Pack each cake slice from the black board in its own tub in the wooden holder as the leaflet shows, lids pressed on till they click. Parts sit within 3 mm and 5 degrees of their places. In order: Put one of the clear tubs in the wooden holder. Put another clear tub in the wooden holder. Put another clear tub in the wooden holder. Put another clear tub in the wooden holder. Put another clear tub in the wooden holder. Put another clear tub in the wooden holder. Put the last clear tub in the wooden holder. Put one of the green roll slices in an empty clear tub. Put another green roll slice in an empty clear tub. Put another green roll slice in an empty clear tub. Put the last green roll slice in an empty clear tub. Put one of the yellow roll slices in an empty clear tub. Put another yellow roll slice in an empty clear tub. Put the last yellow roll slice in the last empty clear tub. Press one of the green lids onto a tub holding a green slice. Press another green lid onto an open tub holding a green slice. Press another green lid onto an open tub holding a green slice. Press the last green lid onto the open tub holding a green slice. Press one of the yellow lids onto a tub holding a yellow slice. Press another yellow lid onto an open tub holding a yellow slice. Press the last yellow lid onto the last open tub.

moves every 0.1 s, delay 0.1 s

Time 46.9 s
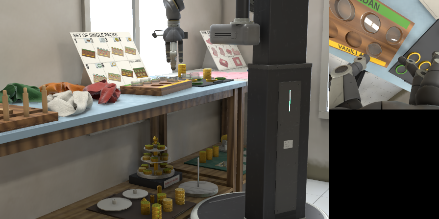C510 R509541801500600500495500600079t500448676i530624657m500550678r470624657e538390754

R511500552500474500500e502507536
R511500552500474500500e502509533
R510500552500473500500
R511500552501473500500
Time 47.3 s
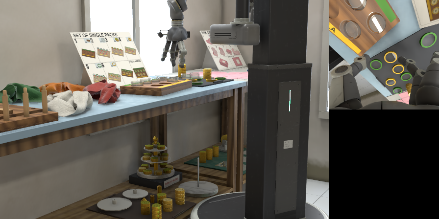C510 R513542825500600499455501589079t500448676i530625657m500550678r470625657e539394771

R511499552501474500500
R511499551500474500500
R511500553500474501500
R511500553501474501500
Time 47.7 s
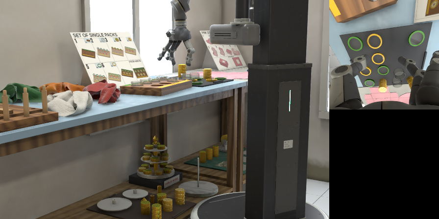C510 R518541848500600499423501563079t500448676i530625657m500550678r470625657e544400787

R511500552501474500500
R511501551501474500500
R510503549501475501500
R509508542500479501500
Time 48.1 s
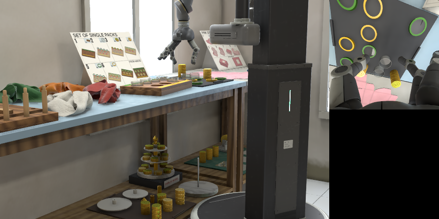C510 R523542871500600500404500527079t500448676i530625657m500550678r470625657e549408802

R507512532500484500500
R503513518501491500500
R502511508501496501500
R500506502501499501500
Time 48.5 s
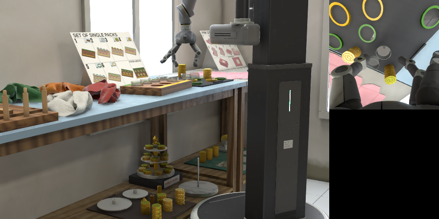C510 R525547881500600499401500511079t500448676i530625657m500550678r470625657e552415810

hold
hold
hold
hold
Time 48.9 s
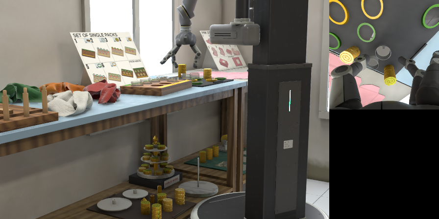C510 R525548881500600500401500511079t500448676i530625657m500550678r470625657e552416810

hold
hold
R501507500t500505500m500495500
R502516500
R502520500m500495500
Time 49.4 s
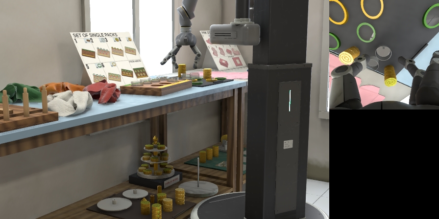C510 R525551881500600500401500511073t500450676i530625657m500547678r470625657e551417811

R501520500t500505500m500495500
R501515500t500505500m500495500
R500510500t500505500m500495500
R500506500t500505500m500495500
